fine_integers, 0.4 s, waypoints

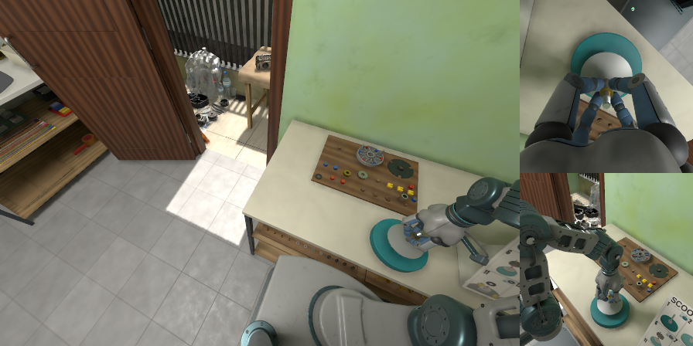R 377 -177 914, 0 0 -100, 16 99 0, 18, tips 0 -18 157, 18 0 158, 0 18 158, -19 0 158. Base. Camera 5 192 1543, 51 23 -83, 41 -91 0
37745,-17665,91439,-2592,-31294,-32,1765,0,-1829,15724,1818,0,15785,0,1836,15762,-1853,0,15808,0,0,0

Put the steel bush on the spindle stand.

37733,-17665,91449,-2592,-31301,-26,5317,0,-3994,15725,12118,0,14085,0,4087,15763,-12053,0,14108,1,0,-2
